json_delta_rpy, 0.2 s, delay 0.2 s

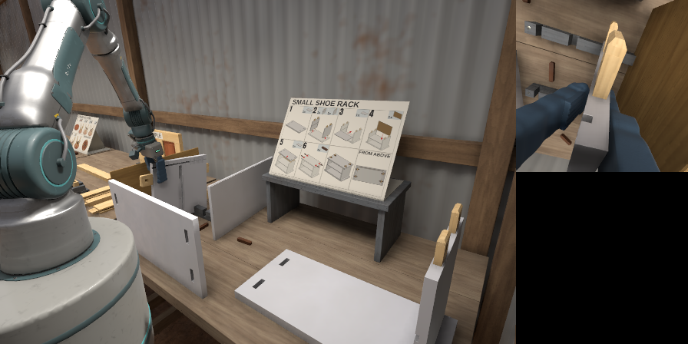R 570 178 980, 14 -5 -99, 35 94 0, 18. Base. Camera -284 -555 1361, 88 34 -33, 34 -94 -5

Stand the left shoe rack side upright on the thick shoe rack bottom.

{"arm": {"position": {"x": 29.8, "y": -11.0, "z": 21.0}, "rotation": {"roll": -1.8, "pitch": -4.3, "yaw": 0.1}, "grip": 0.14}}
